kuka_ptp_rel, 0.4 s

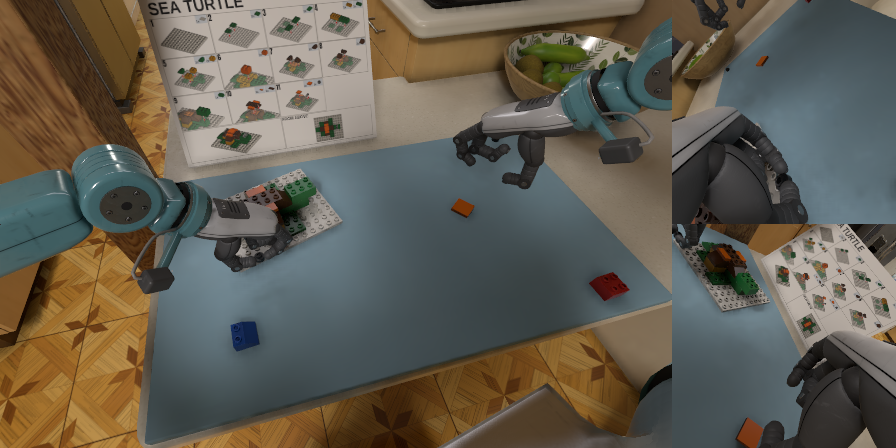R joints 86 102 -72 129 90 -51 4, 430 -379 136, 0 -1 -100, 91 42 0, 26, tips 16 19 106, 16 76 108, 6 44 74. L joints 94 24 -91 100 86 -50 -12, 480 -31 49, 0 0 -100, -8 100 0, 4, tips 18 -33 107, 18 -59 108, 7 -44 64. Torso joints 171. Base. Head -24 52. Camera 199 -30 470, 56 -25 -79, -41 -91 0

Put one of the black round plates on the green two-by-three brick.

R: PTP_REL {A1 -0.03, A2 -0.06, A3 -0.01, A4 0.06, A5 -0.14, A6 -0.01, A7 0.15}
L: PTP_REL {A1 3.95, A2 -11.35, A3 0.24, A4 -13.76, A5 -3.48, A6 -0.76, A7 11.42}
L: GRIP(0.0)
